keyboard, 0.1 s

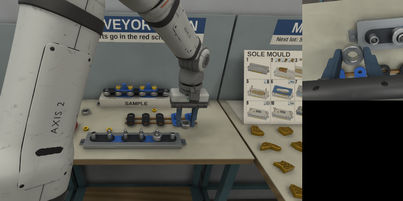R 124 378 509, 1 100 0, -100 1 -2, 35. Camera 457, 1 50 87, 100 -2 0

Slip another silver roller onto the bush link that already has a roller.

> a12 f3 s3 x4
